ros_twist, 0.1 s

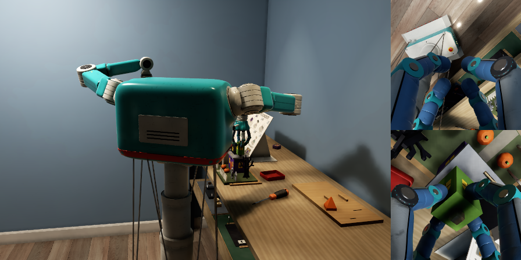R 475 -175 168, 0 1 -100, 89 46 0, 29, tips 0 -20 123, 21 0 123, 0 22 123, -21 0 122. L 381 304 358, -1 1 -100, 92 38 0, 20, tips 0 17 123, 17 0 123, 0 -17 123, -17 0 123. Base. Camera -1259 -485 658, 93 30 -23, 31 -95 0

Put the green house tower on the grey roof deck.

right_twist: {linear: {x: -0.005, y: 0.001, z: -0.034}, angular: {x: 0.00, y: 0.00, z: 0.00}}
right_gripper: {position: 0.014}
right_thumb: {thumb_x: 0.000, thumb_y: 0.000, thumb_z: 0.000}
right_index: {index_x: 0.000, index_y: 0.000, index_z: 0.000}
right_middle: {middle_x: 0.000, middle_y: 0.000, middle_z: 0.000}
right_ring: {ring_x: 0.000, ring_y: 0.000, ring_z: 0.000}
left_twist: {linear: {x: 0.000, y: 0.000, z: 0.000}, angular: {x: 0.00, y: 0.00, z: 0.00}}
left_gripper: {position: 0.021}
left_thumb: {thumb_x: 0.000, thumb_y: 0.000, thumb_z: 0.000}
left_index: {index_x: 0.000, index_y: 0.000, index_z: 0.000}
left_middle: {middle_x: 0.000, middle_y: 0.000, middle_z: 0.000}
left_ring: {ring_x: 0.000, ring_y: 0.000, ring_z: 0.000}
cmd_vel: {linear: {x: 0.000, y: 0.000}, angular: {z: 0.00}}
